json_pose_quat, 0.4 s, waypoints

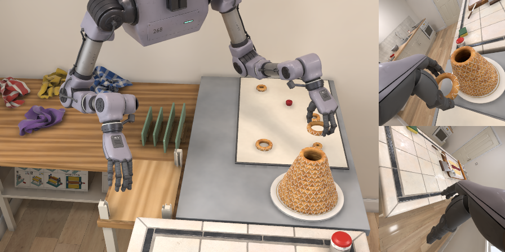R 361 -379 252, 0 -29 -96, 100 0 0, 96, tips 15 -12 123, 26 105 124, 5 106 125, -16 106 122, -40 102 103. L 490 337 227, 0 -1 -100, -100 2 0, 69, tips 16 -3 124, 24 -86 125, 5 -88 125, -12 -43 56, -28 -40 51. Base. Camera 1445 -759 1253, -70 41 -59, 53 85 -3
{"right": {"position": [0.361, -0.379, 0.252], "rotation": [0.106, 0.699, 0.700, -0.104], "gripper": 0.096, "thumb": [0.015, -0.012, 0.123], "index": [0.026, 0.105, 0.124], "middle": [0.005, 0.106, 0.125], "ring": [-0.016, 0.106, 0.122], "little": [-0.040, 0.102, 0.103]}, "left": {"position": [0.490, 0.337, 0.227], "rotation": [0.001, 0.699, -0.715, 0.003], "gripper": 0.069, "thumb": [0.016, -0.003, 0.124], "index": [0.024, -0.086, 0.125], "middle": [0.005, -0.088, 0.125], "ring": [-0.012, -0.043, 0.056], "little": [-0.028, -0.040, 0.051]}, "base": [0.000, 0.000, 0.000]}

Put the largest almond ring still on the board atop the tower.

{"right": {"position": [0.360, -0.379, 0.252], "rotation": [0.105, 0.699, 0.700, -0.104]}, "left": {"position": [0.547, 0.267, 0.233], "rotation": [-0.001, 0.590, -0.808, 0.002], "gripper": 0.055, "thumb": [0.017, -0.015, 0.125], "index": [0.023, -0.078, 0.125], "middle": [0.005, -0.082, 0.125], "little": [-0.027, -0.039, 0.052]}}
